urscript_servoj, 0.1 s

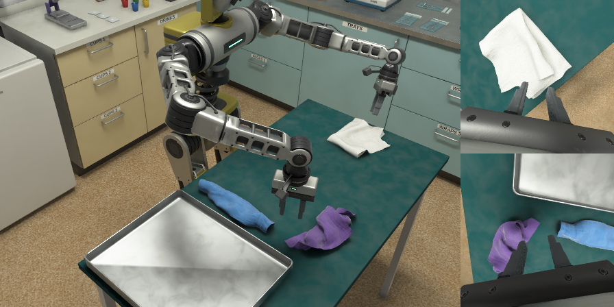R joints 97 47 -113 80 -82 73 -77, 514 -300 120, 0 1 -100, -95 -31 0, 39. L joints 49 52 -42 64 84 -93 -152, 488 386 81, -3 -37 -93, -45 84 -32, 34. Torso joints 478. Base. Camera 881 -1111 1003, -45 64 -62, 81 58 1
servoj([1.6905, 0.8161, -1.9742, 1.3946, -1.4232, 1.2719, -1.3459]) # right
rq_move(165) # right
servoj([0.8615, 0.9092, -0.7259, 1.1090, 1.4720, -1.6207, -2.6546]) # left
rq_move(176) # left
set_torso([0.478])
set_base([0.000, 0.000, 0.0000])

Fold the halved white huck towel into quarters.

servoj([1.6909, 0.8166, -1.9742, 1.3956, -1.4234, 1.2720, -1.3454]) # right
servoj([0.8778, 0.8900, -0.7367, 1.1307, 1.4278, -1.6110, -2.4725]) # left
set_base([0.000, 0.000, -0.0001])
